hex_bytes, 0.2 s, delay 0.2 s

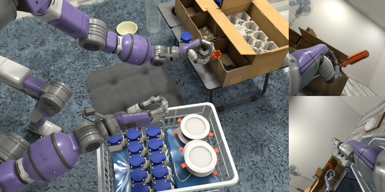R -11 658 476, 41 0 91, 91 0 -41, 0, tips 65 96 79, 23 80 105, 5 84 111, -13 78 106. L 231 781 723, 80 14 -59, -57 50 -65, 0, tips 18 -37 107, 20 -52 108, 6 -45 63, -10 -43 56. Camera 1166, -4 82 58, 100 4 0

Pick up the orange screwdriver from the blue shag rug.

800800800800800800FFF800800800800800800800800800800800800802812801800800800FFC800800800800800800800800800800800800
